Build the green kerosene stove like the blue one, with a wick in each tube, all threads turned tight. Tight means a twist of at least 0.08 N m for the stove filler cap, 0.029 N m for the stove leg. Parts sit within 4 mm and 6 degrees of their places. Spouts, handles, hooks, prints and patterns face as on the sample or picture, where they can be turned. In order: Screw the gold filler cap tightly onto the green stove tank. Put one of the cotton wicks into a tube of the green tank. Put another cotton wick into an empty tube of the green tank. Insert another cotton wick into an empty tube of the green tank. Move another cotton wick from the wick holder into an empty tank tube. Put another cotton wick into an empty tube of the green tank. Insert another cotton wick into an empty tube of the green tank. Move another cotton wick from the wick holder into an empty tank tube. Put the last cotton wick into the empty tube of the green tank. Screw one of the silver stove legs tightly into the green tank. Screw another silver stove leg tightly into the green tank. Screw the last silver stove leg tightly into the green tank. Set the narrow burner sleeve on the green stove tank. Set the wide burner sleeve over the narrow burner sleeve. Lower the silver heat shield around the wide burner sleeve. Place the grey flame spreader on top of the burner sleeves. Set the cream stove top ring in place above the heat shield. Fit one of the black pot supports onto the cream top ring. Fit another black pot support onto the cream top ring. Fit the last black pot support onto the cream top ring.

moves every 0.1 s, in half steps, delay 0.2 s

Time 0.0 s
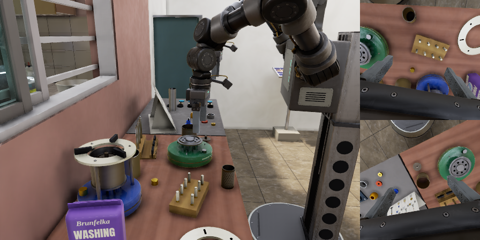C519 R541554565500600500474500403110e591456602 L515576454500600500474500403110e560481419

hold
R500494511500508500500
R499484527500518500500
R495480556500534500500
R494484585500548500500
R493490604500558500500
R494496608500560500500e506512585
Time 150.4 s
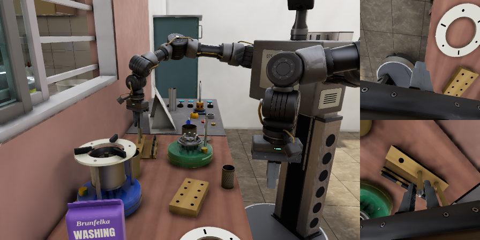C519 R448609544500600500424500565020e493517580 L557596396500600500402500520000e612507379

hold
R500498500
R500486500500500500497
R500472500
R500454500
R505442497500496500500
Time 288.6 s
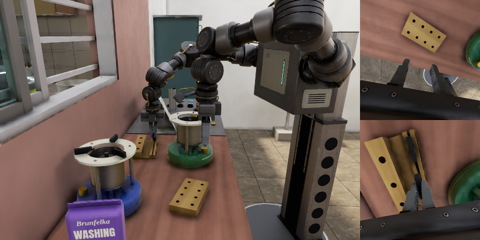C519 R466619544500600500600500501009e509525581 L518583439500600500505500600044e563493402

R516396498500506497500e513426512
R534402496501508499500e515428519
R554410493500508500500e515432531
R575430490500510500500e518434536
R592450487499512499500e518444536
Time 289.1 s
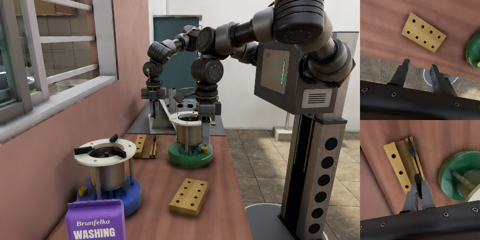C519 R469592544500600500600500495009e512506586 L518583439500600500505500600044e563493402

R601472485499512499500e517454532
R607484485500512497500e515462522
R607492485500512497500e510476515
R607498485500512497500e506488508
R589506487500510500500
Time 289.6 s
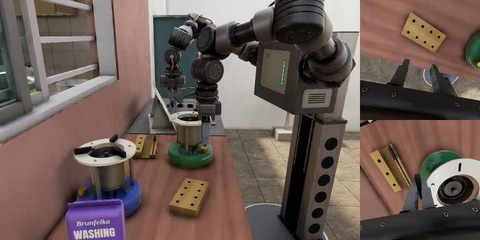C519 R492580541499600500599501485009e517491595 L518582439500600500505500600044e563493402

R568512489499508499500
R539516493500504497500
R520516497
R507510498
hold
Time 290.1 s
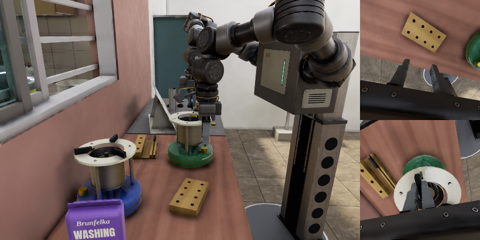C519 R512581538500600500597500478009e517491595 L518582439500600500505500600044e563493402

hold
R500504500
R500510500
R500512500
R501510501
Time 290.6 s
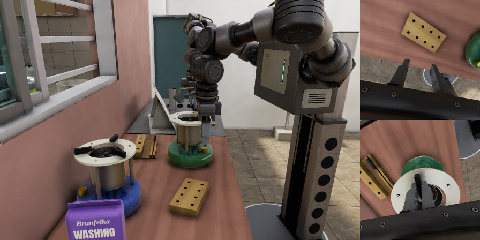C519 R513583538500600500597500478009e516492595 L518582439500600500505500600044e563493402

R503506500
R506502500
R503500500
R499502501
R497502500
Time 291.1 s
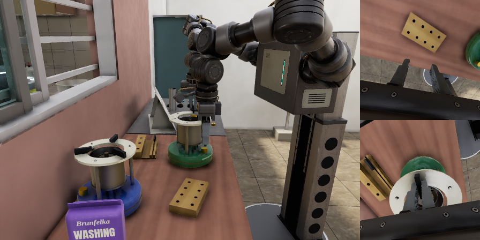C519 R514585538500600500597500478009e516493595 L518583439500600500505500600044e563493402

hold
hold
hold
R501506501
R501512501
R500512500
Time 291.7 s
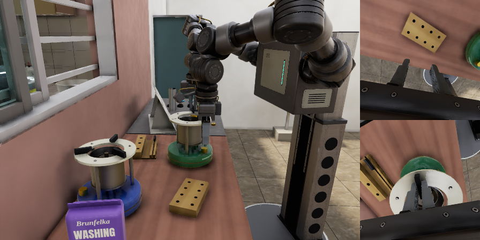C519 R513586538500600500598500478009e516494595 L518583439500600500505500600044e563493402

R500508500
hold
hold
R500500500500500500510
R500500500500500500508
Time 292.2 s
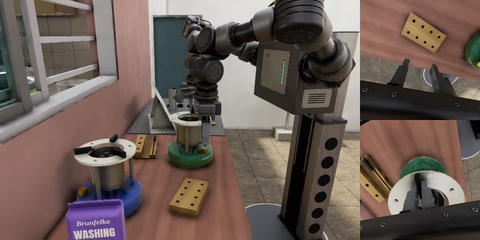C519 R513588538500600500598500478009e515495594 L518583439500600500505500600044e563493402

hold
hold
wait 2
R500494500
R501476501
R496460504
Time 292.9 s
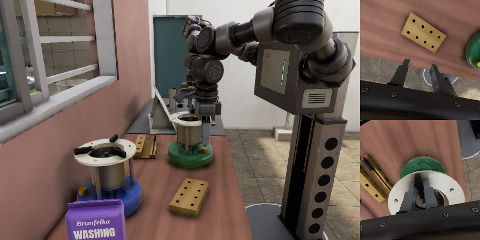C519 R513588538500600500598500478017e515495594 L518583439500600500505500600044e563493402

R472464515500496500500
R443478529500490500500e508484527
R421506541500488500500e499504527
R411530545500488500500e492522523
R407546547500488500500e486534517
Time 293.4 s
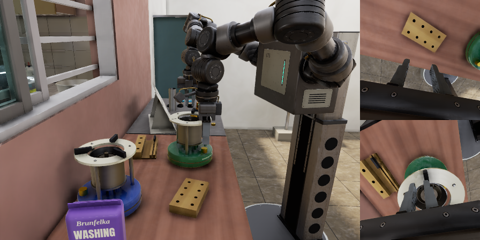C519 R508581540500600500598500481017e517491598 L519582439500600500505500600044e563493402

R408550545499488501500e486536509
R408552545500488503500
R412556544500488503500
R421566541501488501500
R428578536500490500500
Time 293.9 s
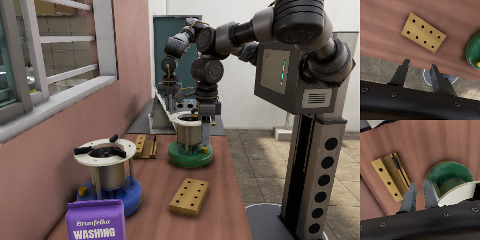C519 R484592552501600500600499492017e514499601 L518583439500600500505500600044e563493402

R441590527499492501500e481578485
R457598520500492503500e484584488
R478592512e490570488
R490576505e493560493
R499550499e497546494
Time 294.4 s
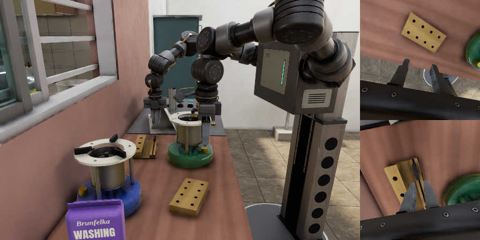C519 R467612561501600500600499501017e509516598 L518583439500600500505500600044e563493402

R499530499e496534502
R500514500500498500500e497514500
Re497502500
hold
hold
